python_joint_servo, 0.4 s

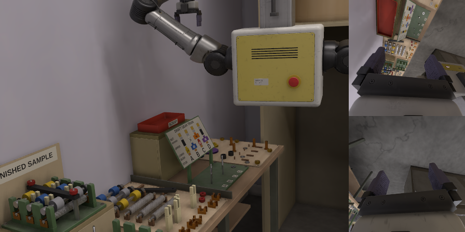R joints 10 108 -53 133 74 -47 23, 243 -475 286, 0 0 -100, 26 -97 0, 94. L joints 12 125 12 104 130 -103 19, 327 461 729, 0 0 -100, 0 -100 0, 94. Torso joints 498. Base. Camera -1488 -218 756, 89 39 -23, 38 -92 -7
right.servo_j([0.179, 1.893, -0.920, 2.317, 1.294, -0.827, 0.408])
right.gripper.move(0.094)
left.servo_j([0.215, 2.178, 0.203, 1.814, 2.276, -1.798, 0.324])
left.gripper.move(0.094)
torso.move(0.498)
base.move(0.000, 0.000, 0.000)

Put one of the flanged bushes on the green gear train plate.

right.servo_j([0.179, 1.895, -0.922, 2.318, 1.294, -0.825, 0.408])
left.servo_j([0.216, 2.179, 0.202, 1.815, 2.277, -1.798, 0.324])
base.move(0.014, -0.003, 0.170)
